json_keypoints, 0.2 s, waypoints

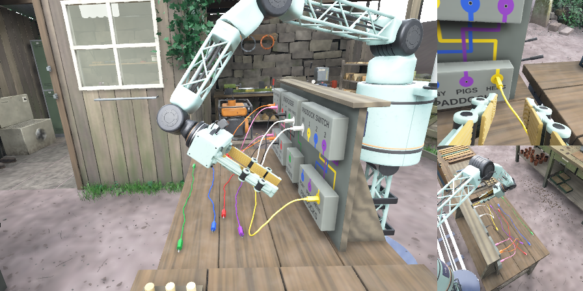R 634 504 165, -81 31 -50, 36 93 0, 44. Camera 756 1141 494, 2 -95 -32, -100 -1 -4
{"arm": {"points": [731.1, 466.7, 224.7, 622.3, 474.6, 165.2, 645.5, 534.2, 165.2]}}

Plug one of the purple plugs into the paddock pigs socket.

{"arm": {"points": [738.9, 436.9, 220.2, 636.1, 471.9, 160.0, 673.4, 523.8, 160.4]}}
